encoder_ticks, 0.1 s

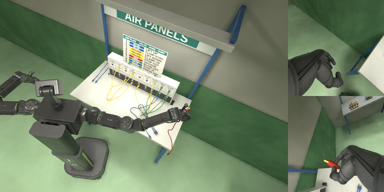R joints 48 121 -33 37 101 -72 83, 131 -856 1331, 86 -22 -46, -46 -74 -50, 4, tips 14 25 91, 15 46 93, 5 38 52, -8 37 46, -18 35 42. L joints 106 104 -99 127 85 -69 85, 392 373 1046, 10 -61 -78, -65 -64 42, 14, tips 14 -21 90, 14 -58 91, 5 -37 62, -8 -34 56, -18 -33 50. Torso joints 740. Base. Camera -429 -528 2212, 58 -2 -81, 10 -99 10
2591,3429,1676,2471,3203,1234,2992,4,14,25,91,15,46,93,5,38,52,-8,37,46,-18,35,42,3254,3235,917,3498,3018,1263,3011,14,14,-21,90,14,-58,91,5,-37,62,-8,-34,56,-18,-33,50,740,0,0,2048

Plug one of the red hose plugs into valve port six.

2597,3432,1671,2481,3201,1234,2998,0,16,37,85,18,34,84,5,38,53,-8,37,46,-18,35,42,3254,3235,917,3497,3018,1263,3011,14,14,-20,91,14,-59,92,5,-37,62,-8,-34,56,-18,-33,50,740,0,0,2048
